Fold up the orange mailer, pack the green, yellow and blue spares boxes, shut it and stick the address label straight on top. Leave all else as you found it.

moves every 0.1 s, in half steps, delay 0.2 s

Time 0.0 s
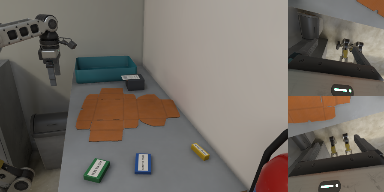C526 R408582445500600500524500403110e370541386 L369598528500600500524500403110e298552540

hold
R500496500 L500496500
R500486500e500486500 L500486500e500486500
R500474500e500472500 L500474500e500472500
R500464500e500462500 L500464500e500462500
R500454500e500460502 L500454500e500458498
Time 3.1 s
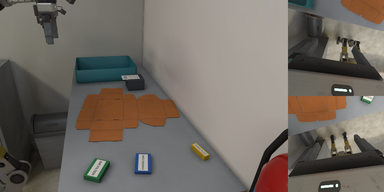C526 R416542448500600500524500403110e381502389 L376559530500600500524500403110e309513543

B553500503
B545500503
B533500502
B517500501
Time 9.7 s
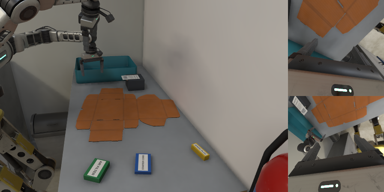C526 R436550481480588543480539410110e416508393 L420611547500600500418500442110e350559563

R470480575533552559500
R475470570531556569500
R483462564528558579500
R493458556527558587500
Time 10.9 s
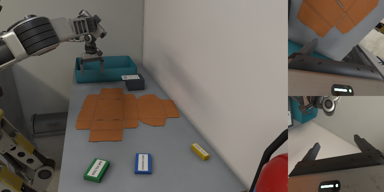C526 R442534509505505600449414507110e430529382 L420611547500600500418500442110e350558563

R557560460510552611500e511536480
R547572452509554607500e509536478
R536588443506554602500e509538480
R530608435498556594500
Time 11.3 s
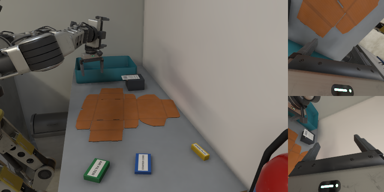C526 R454546500537516592535406502110e433538378 L420611547500600500418500442110e350559563

R522628425484554583500
R505640419472548574500
R486636412465544568500e502522490
R468626410463538561500e502524490
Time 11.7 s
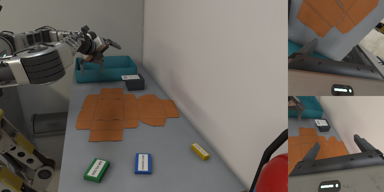C526 R458573484549552570582445484110e434545374 L420611547500600500418500442110e350558563

R456610409462534555500e501520494
R447592411461530550500e501518494
R442574416463524544500
R443560422464518539500
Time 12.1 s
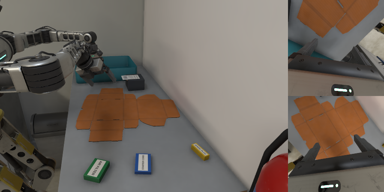C526 R449598464533586538593478470110e435550371 L420611547500600500418500442110e350558563

R445546429467516533500
R451532439472514530500
R457522448475510525500
R465516459479506518500
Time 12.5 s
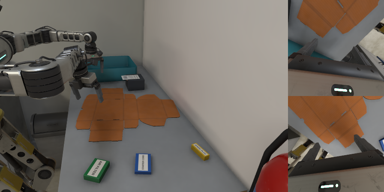C526 R436608449511598513592494461110e434552369 L420611547500600500418500442110e350558563

R474510469485504513500
R482506479489502510500
R492504490
R499502498
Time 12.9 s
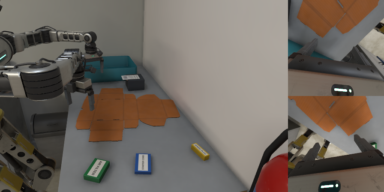C526 R430611441501600501591500459110e434552369 L420611547500600500418500442110e350558563

R500500500
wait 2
R500524502500502500460 L500526500500500498460
R500552502500502500460 L498554500500500498460
R500572500500500502460 L498572500500500500460
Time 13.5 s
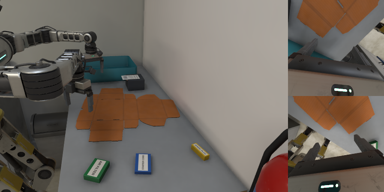C526 R430612441500600500591500458110e434554369 L420611547500600500418500442110e350559563

R500576500500500500460 L500578500500500500460
R500572500500500500460 L500574500500500500460
R500560500500500500466 L500560500500500500470
R500534500 L500534500
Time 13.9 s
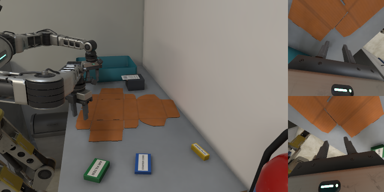C526 R430627441500600500591500458024e435562370 L420628547500600500418500442018e350564563

hold
R500500500
hold
R499502504 L500502498
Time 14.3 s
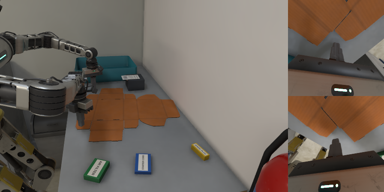C526 R430633441500600500591500458000e435565371 L420634547500600500418500442000e351565562

R499510520 L503510480
R497520538 L505520462
R497528547 L505530454
R498534545 L504534458e522508493
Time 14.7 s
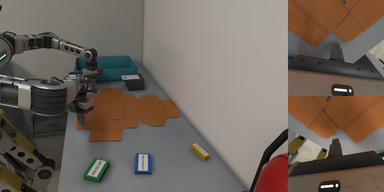C526 R430636445500600500591500458000e435566375 L420636543500600500418500442000e352566562

R497536528 L503534472
R498532508 L501530486
R498518491500498500500 L492520484500498500500
R497512479500496500500 L482516471498496500500
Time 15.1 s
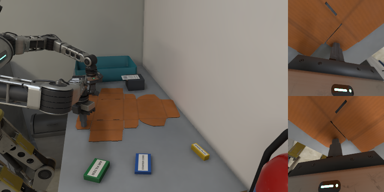C526 R429642452500600500591500458000e435571382 L421642537500600501419501442000e356568561

R496512464500492502500 L471516456498492501500
R497512454500490502500 L464516446497492503500
R496512450498490501500 L463516442497492503500
R496514448496492501500 L460516443497492505500
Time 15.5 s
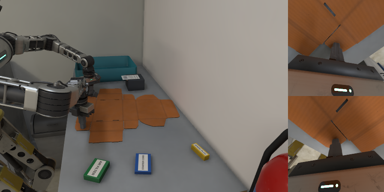C526 R429642447500600501593500463000e435570376 L417642531502600502422503438000e354568561

R497512446498492501500e494492455 L460516443497490505500
R497512446498490501500 L459516441495490503500
R494514447496490501500 L458516443497492503500
R495512452496492501500 L462516446497492503500
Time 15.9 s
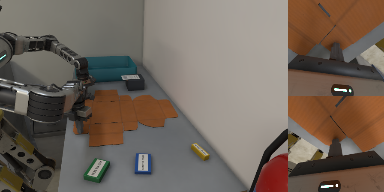C526 R428642437500600501595500469000e433569367 L411642520502600501426503432000e354569561

R495512453496492501500 L467516451495492503500
R495510460498494501500 L469514458495494505500
R498498473 L477496476
R500482482 L486478497497500503500
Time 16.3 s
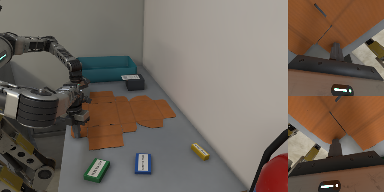C526 R427642430500600501597500475000e432568360 L405642512502600501430502428000e355571561

R505470479 L497470530
R507470469498502500500 L498476553500504500500
R510480465500504500500 L499484557
R508488467500504500500 L499490549500504500500
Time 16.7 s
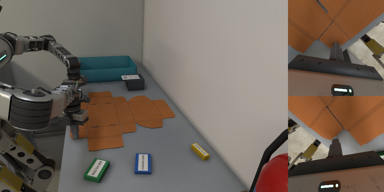C526 R428637424500600500597500474000e430565354 L403637517501600500429501429000e349568562

R505494479 L497496528
hold
hold
L500500500
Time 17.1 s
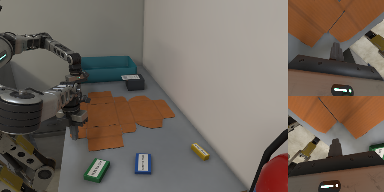C526 R429636420500600500596500472000e428564350 L403636523501600500428501430000e345566564

R501502502 L501502502
R508516516 L509516514
R514532528 L515532524
R509538523 L512538517e509506498
R503534515 L508534502e513506497
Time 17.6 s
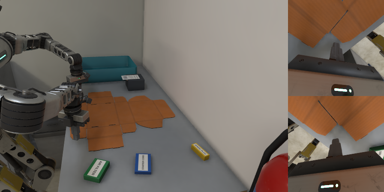C526 R431639423500600500596500472000e429566353 L405639526500600500428501430000e345567563

R499522514 L505520487e513508497
R495508519 L505510481e515508495
R494508523 L507510473e517506496
R494506523 L507510473
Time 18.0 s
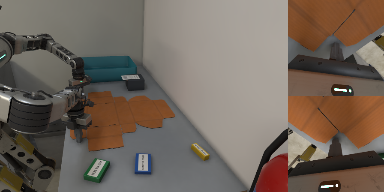C526 R431643426500600499596499472000e431568357 L406643526501600502429502430000e347568563

R496502518 L505506479
R496496516e503494505 L504500482
R497488514e503488505 L504492482
R495478513 L504482484
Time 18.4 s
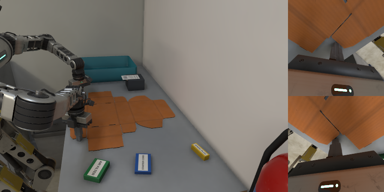C526 R431643427500600498596499472000e431568359 L406643525500600503429502430000e349568562

R494472515 L504472482
R495468519 L505470479
R495468521 L506470477
R495474519 L505474479
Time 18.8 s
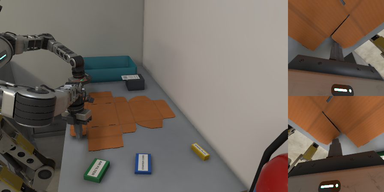C526 R431638428500600498596499472000e432565360 L406638524500600503429502430000e349567563

R499492504 L501492494
R504510484 L495510513
R506522477 L493524521
R505528479 L495528521
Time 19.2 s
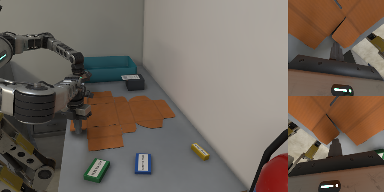C526 R431636428500600499596500472000e431564358 L406636524500600501428501430000e348566563

R503532486 L497532514
R501530496 L500530502
R496518507 L502518490
R494502515 L504502484498500500500
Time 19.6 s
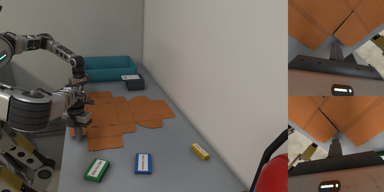C526 R431642425500600500596500472000e430567356 L406642526500600500428501430000e347568563

R496482518504500501500 L504484482494500499500
R498466518510500502500 L504466482490500498500
R494458525518494504500 L506458475482506496500
R492460533526488504500 L508460467477512492500
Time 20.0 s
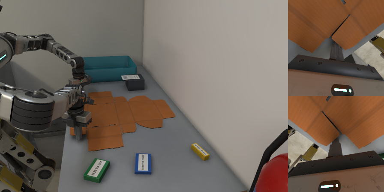C526 R431639428499600503596502472000e431566357 L406639523501600497428499430000e347567563

R491468539528482505500e494492482 L510468459474518490500
R488476542528476503500 L511476455474524490500
R487482544527474500500 L510484457476526488500
R490484543525476500500 L512484458479524487500
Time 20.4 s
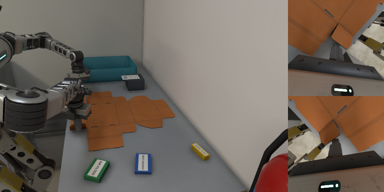C526 R429632435495598521599508486000e429565353 L408632516506598479420492441000e344566564

R488490549517474496500 L512490451486528488500
R487498554510470492500 L513496446495532488500e534500494
R484508558507466489500 L514508442501532488500e541508491
R485520556505468489500 L514520444503530488500e546516486
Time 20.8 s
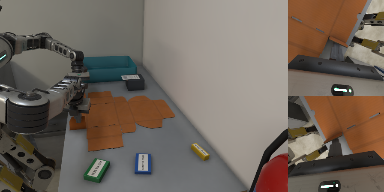C526 R426630446492594532600506508000e431567357 L411630505508594467408494461000e347567563

R488534551502480492500 L512534449501520494500
R490546543500492498500 L512544458499508498500
R493548529 L507548471
R496536516 L504538484500500498500
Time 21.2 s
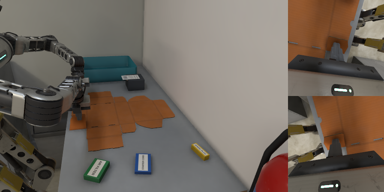C526 R423636457491594533597501524000e433571369 L414637494508594467403500475000e357571560

R500494502 L500496498
R502454492e504468491 L499458506
R505420487 L499420514
R509406481 L501404521500498500500
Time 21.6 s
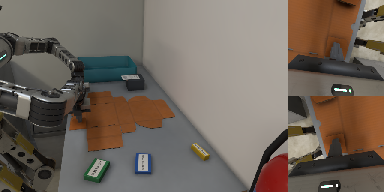C526 R423636458491594533597501524000e434570370 L414636493509594467403500475000e357571560

R537430476494508499500 L524428539505492503500
R571464472488518497500 L548464559511484507500e517478496
R591498471484524496500 L566500569514476510500e531486491
R602520469482528496500 L574522575514474510500
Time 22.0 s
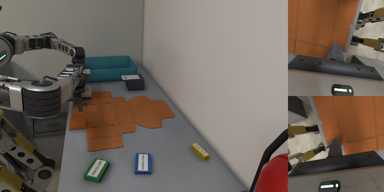C526 R431621453495595529598500517000e434562365 L419621501509595471405499469000e357565561

R604530469481528495500 L576532576517474508500
R604532469481528495500 L576532576517472508500
R602532471481528495500 L576532576517472508500
R602530471481528495500e505502538 L576532576519474509500
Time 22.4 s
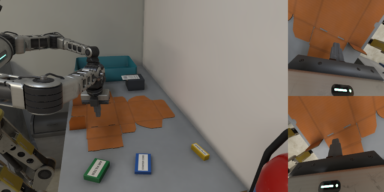C526 R454626447502599516600498496000e434562369 L435627518506598484413497450000e367566557

R602530471483526494500e506504545 L574532575519474509500
R597528472483524494500e504508552 L573528571517474506500e567504450
R584524475486518497500 L563524562511482505500e562500449
R566520481493512496500 L551520551508490502500e549508452
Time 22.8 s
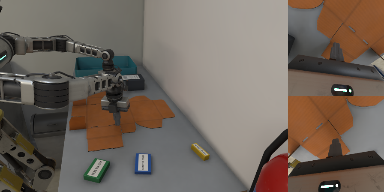C526 R476633440507600501597494477000e436563379 L452633534501600497425499434000e381568547

R538512488 L528514529e527508472
L508506508e508502492
L502500500
hold
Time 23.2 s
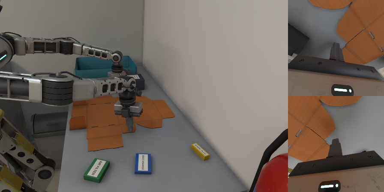C526 R485635437508600498596492472000e436565384 L459636541500600500428500430000e388568540

R502504500 L500504500
R500520502 L499518498
R495536503 L499534498
R497538503 L499538496
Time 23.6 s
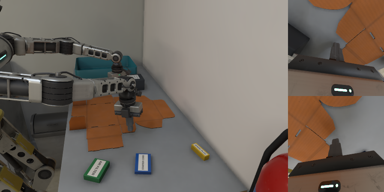C526 R485637437509600498596491472000e435566385 L459637541501600500428500430000e387569540

R499530506 L499532494
R495518513 L503518486
R495506519 L507510479
R494508523 L508512473
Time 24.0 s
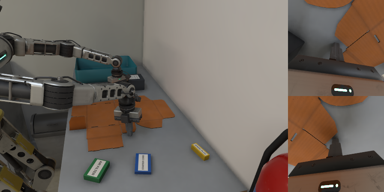C526 R484643438509600497596491472000e435569387 L458643540501600501428501430000e388572539

R495506521 L507510473
R494502517 L505506479
R494496515 L505500481
R497488514 L504492482
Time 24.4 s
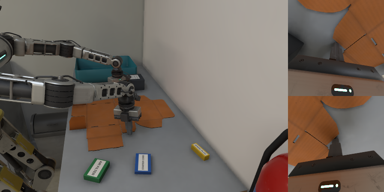C526 R484643440509600496595490472000e435570389 L459643538500600502429502430000e389572538

R497478514 L504482482
R494470517 L505472481
R493468519 L507470479
R492470523 L508470477
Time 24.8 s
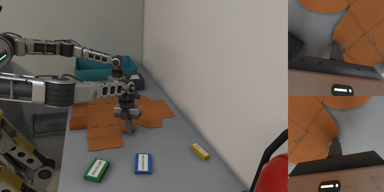C526 R484639441509600496595490472000e435568388 L459640537500600502429501430000e388571539

R493474521 L508474477
R497490505 L502490492
R501512486 L497510512
R506526477e500506482 L495524521
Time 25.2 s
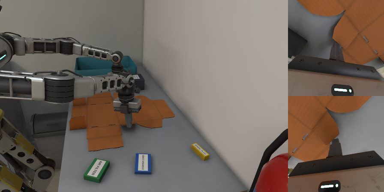C526 R483634442509600497596490472000e435565388 L460635536500600501428501430000e388568540

R505528479 L495528521
R503528488 L497532514
R501530496 L500530502
R498518508 L502516490
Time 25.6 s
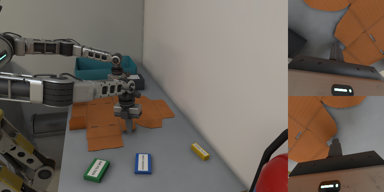C526 R484640438508600498596491472000e435568386 L459641540501600500428500430000e388572540

R496502516 L504502484
R496482518504500501500 L504484482496500499500
R496466518510500502500 L504466484490500498500e500482508
R493458527518494504500 L506458475482506496500
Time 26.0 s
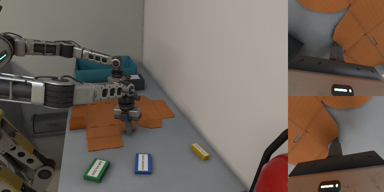C526 R484641440508600498596492472000e435569387 L459642538501600499428500430000e388572539

R492460535525488506500 L508460465475512492500
R488468540528482505500 L510468457473518492500
R487476544528476503500 L511478453476524490500
R487484544527474500500 L511486453476526488500
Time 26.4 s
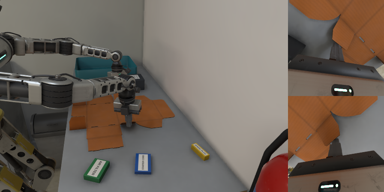C526 R482632446505599514598499479000e435567383 L461633532505599484423493436000e387569541

R490486543525474500500 L512486458479526487500
R488490549517472496500e499504512 L512488451486528488500
R487496554510470492500e499502529 L513496446495530488500
R484508558507468489500e497508536 L514508442499532487500
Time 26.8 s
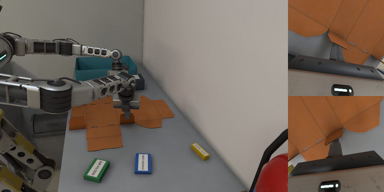C526 R480629456500595532600500499000e435569383 L463630522508595468411493455000e387571541

R485520556505470489500e496510540 L514520444500530490500
R486534550502480492500e493520546 L514534450502520492500
R490544543500490498500e487524544 L512546460501508496500
R493546529 L507548471
